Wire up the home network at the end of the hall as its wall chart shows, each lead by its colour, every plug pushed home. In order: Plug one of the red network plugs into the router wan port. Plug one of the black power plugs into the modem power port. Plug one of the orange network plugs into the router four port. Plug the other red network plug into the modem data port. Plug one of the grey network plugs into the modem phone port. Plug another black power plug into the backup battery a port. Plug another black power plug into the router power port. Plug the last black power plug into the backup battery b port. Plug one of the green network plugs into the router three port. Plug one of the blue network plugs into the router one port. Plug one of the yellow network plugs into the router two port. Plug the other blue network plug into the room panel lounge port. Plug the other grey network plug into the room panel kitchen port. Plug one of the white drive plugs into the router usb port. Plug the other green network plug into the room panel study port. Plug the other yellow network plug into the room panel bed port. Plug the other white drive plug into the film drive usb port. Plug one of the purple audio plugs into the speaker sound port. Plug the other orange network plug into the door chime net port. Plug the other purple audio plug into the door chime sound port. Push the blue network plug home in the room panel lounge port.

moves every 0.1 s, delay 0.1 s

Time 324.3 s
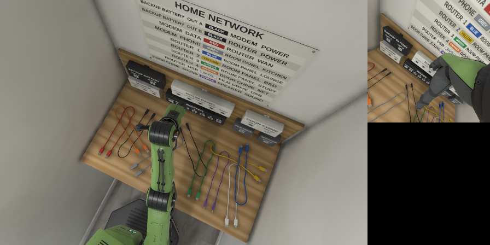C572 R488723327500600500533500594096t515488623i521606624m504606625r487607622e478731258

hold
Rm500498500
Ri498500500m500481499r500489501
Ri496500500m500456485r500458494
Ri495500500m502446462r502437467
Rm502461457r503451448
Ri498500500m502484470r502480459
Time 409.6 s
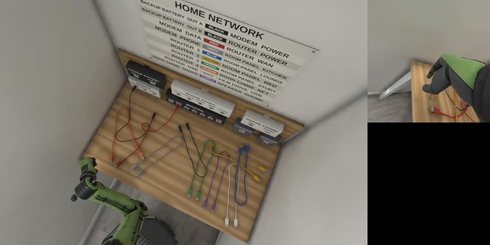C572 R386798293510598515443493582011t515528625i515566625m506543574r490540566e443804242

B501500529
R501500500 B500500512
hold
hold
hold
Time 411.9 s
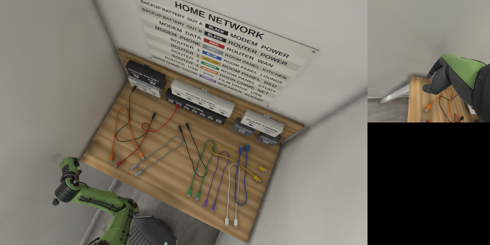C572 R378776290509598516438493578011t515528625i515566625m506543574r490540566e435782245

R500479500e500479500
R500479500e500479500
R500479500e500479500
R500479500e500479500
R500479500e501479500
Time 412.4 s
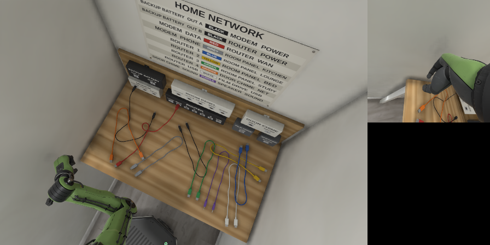C572 R378766290509598516438493578011t515528625i515566625m506543574r490540566e435773245

R500479500e501479500
R501479500e501479500
R501479500e500479500
R500479500e500479500
R500480500e501479499
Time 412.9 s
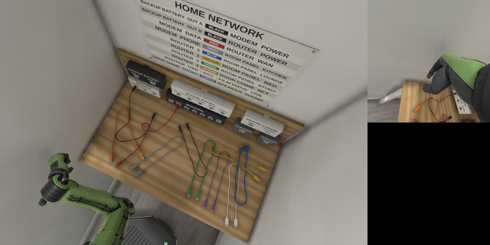C572 R378755290509598516438493578011t515528625i515566625m506543574r490540566e435762245

R500484500e504480497
R500489500e504485497
hold
hold
hold
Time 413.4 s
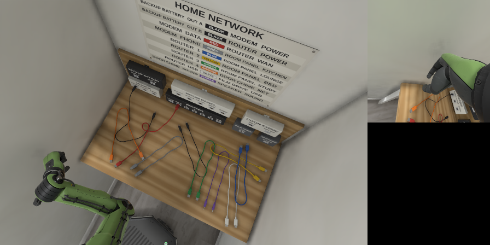C572 R378747290509598516438493578011t515528625i515566625m506543574r490540566e436754244

hold
hold
R506505505497506499500
R512513511495512498500
R520522517493519497500
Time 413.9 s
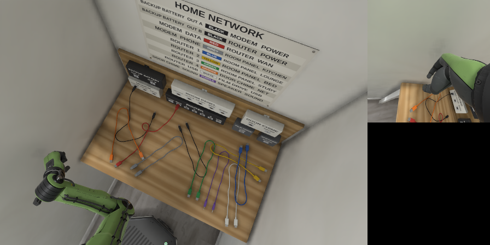C572 R379748290510598514440494580011t515528625i515566625m506543574r490540566e436753244

R527529521492524497500
R533532524492528497500
R536532524493530497500
R538532523495532497500
R539531521497532497500
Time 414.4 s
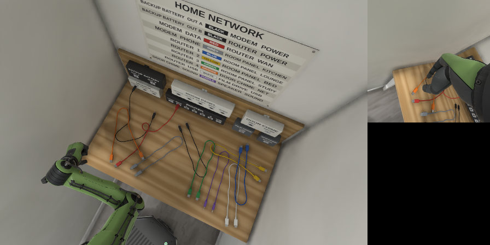C572 R395765302517598492487510599011t515528625i515566625m506543574r490540566e449749251

R540529519498532497500
R542528517500532496500
R543526516501531496500
R543525514503531496500
R544525511504532495500
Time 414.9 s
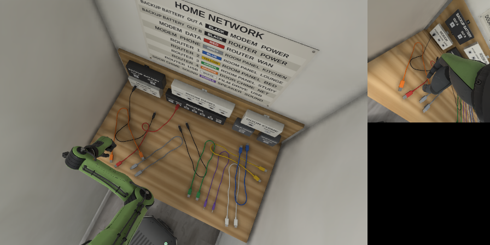C572 R417781311515597481545511589011t515528625i515566625m506543574r490540566e458745255

R545525508505531494500
R544524505506530494500
R542523503507528494500
R531526500505520496500
R518528498503511499500
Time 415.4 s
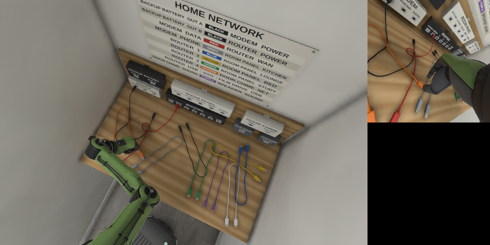C572 R437793314514597482583498556011t515528625i515566625m506543574r490540566e461743255

R508524497502505501500
R503517498501501502500
R501509499
hold
hold
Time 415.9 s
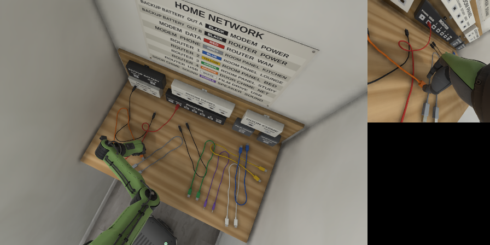C572 R442804313512598484588497547011t515528625i515566625m506543574r490540566e462745253

hold
hold
R501508499501505501500
R502515498501508501500
R502515498501506501500
R500511499501502501500
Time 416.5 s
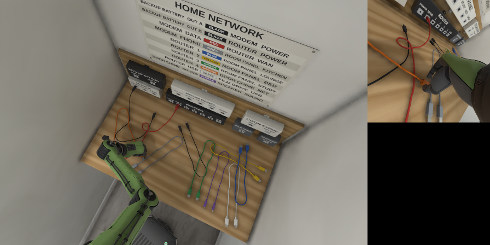C572 R443808313510598484591498541011t515528625i515566625m506543574r490540566e460746253

R500508499
R500505499500500501500
R500502500
hold
hold
Rt501504500i500496500
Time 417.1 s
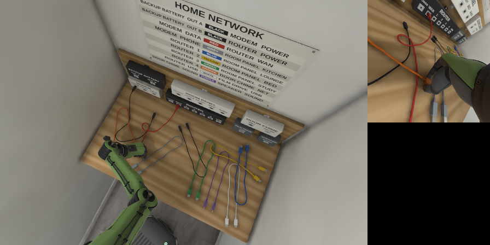C572 R442811313508598484592499540010t514529625i515566625m506543574r490540566e459746252

Rt501505500i500495500
Rt501505500i500495500
Rt501506500i500495500
Rt501507499i501495500
Rt501504499i500498499
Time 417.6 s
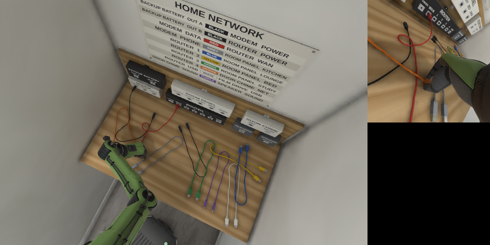C572 R442811313508598484592499540005t514532625i515560626m506543574r490540566e459746252

Rt503514495i502488495m500500499r500500499
Rt504525490i504478490m500500497r500500497
Rt505531486i506472486
Ri505473487m500500497r500500497
Rm500500497r500500497
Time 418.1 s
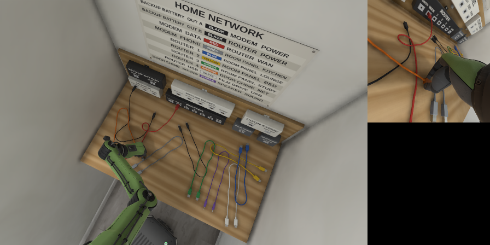C572 R442811313508598484592499540002t514534624i516559625m507543571r490540563e459746252

Rt504529487m500500497
Rm500500497r500500497
R501499500
R501493500500500499500t505529488m500500497r500501497
R501483501500499498500t505525490i503475489m500500497
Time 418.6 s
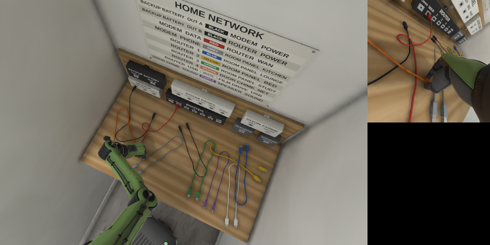C572 R443810313509598484592498540001t513535624i517559625m507544566r490541558e459746252

R499473501498497497500t505517494i502483493m500500497r500501498
R496468497497493497500t504513496i500487495m500501498r500501498
R491477488495484499500r500501499
R488489478494474501500t503515496i502485495m500501499r500502499
R488495472493468503500t502518494i503482494
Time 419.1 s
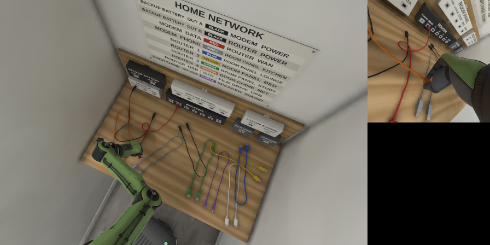C572 R440798310515597481583498556003t515534624i516559625m507544563r490542556e463745253

R489496472494467503500t502516495i503485495
R490496474495467502500t502518494i503482493
R491496477495468501500t501515495i502485494
R493495482496472500500t501514496i501486495
R494496487498476500500i502487495
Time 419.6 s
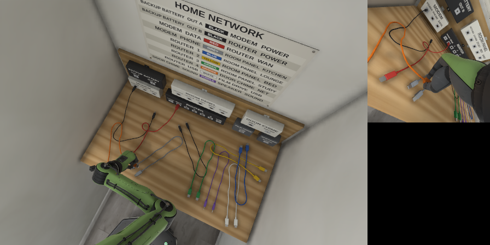C572 R436795296525596485533507594003t515534625i516559625m507545563r490544555e480742241

R496498492499486500500
hold
hold
hold
hold
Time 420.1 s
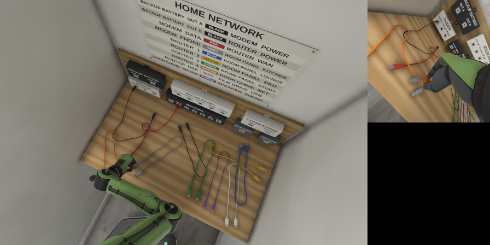C572 R435795294526596487521508598003t515534625i516559625m507545563r490544555e483741240

B501500494
B503500482
R500500500 B506500466
R501500500 B509500453
B511499442
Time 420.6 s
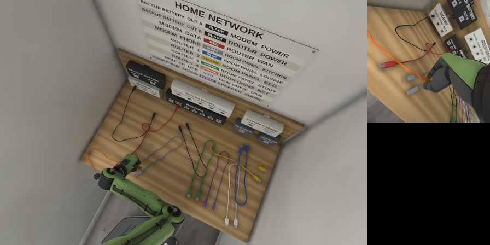C572 R445795294525596485529508595003t515534625i516559625m507545563r490544555e487741236

B512499434
B513499428
B513499425
B513499424
R501500500 B513499427
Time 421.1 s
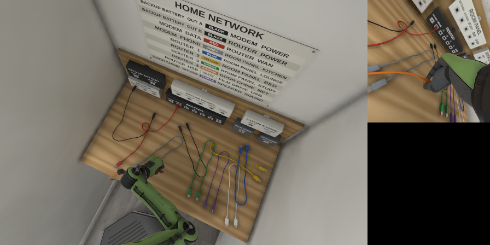C572 R470795290521596479551508586003t515534625i516559625m507545563r490544555e497741225

B513499432
R500500500 B511499440
B509499450
B507500462
B504500476
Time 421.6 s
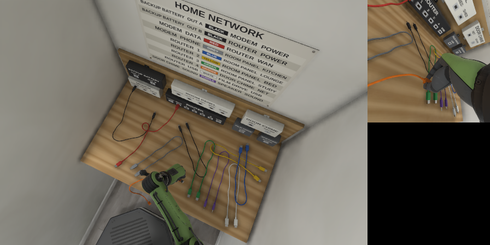C572 R492795281516596475569508572003t514534625i516559625m507545563r490544555e504741211

R499499500
R499499501
hold
hold
hold
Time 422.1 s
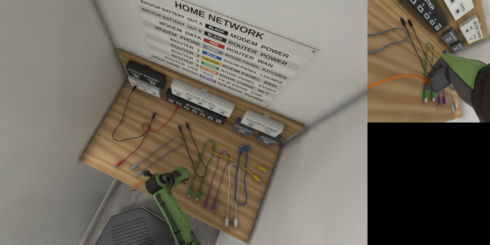C572 R495795279515596475571508570003t514534625i516559625m507545563r490544555e505741208

R499500500501494500500
R499501500503486501500
R497502498505479501500
R495502498505474502500
R492502498505470502500t501516495i502485495
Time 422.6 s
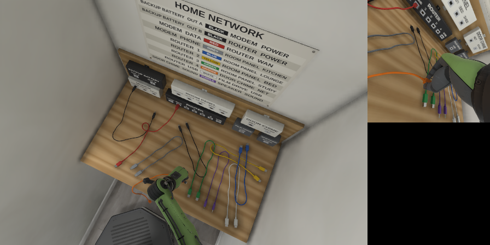C572 R494795279519597485548504588003t514534625i516559625m507545563r490544555e512735202

R490503498505468502500t501519493i503482493
R490504497504467503500t502522492i504479492
R490505496504467503500t503524490i504477490
R492508496503468502500t504526489i504474488
R494511496503471502500t506528488i502472486
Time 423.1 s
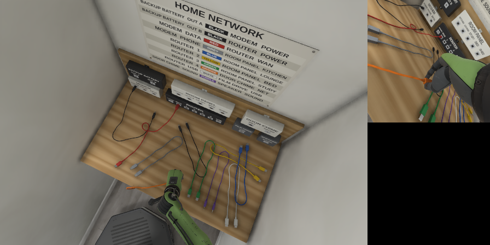C572 R489798279519598504490498600001t510536624i520559626m507545563r490544555e524719199

R496518497503480502500t509527488
R499525498504490501500
R499524499t510528488
R499518500502499500500t509521492i503479491
R499513501501500500500t508513496i502487495
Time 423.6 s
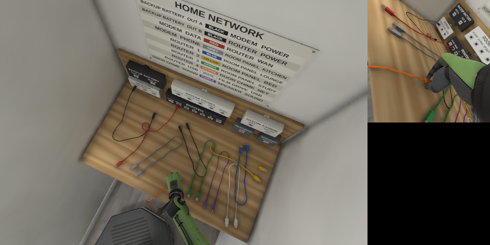C572 R488808278516598512471493595002t513534624i516559625m507545563r490544555e519726193

R500509501t506513496
R500505500t503514496
Rt501514496
Rt501517494i502484494
Rt502520493i503481493
